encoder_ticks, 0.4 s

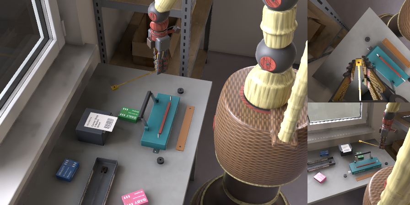R joints 26 7 44 100 0 28 -66, 454 -203 899, 0 0 -100, -64 77 -1, 19. Torso joints 262. Camera 233 1126 2098, 13 -68 -72, -99 -17 -1
2340,2132,2550,3184,2049,2368,1300,19,262

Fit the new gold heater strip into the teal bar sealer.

2297,2054,2568,3275,2049,2345,1020,12,262
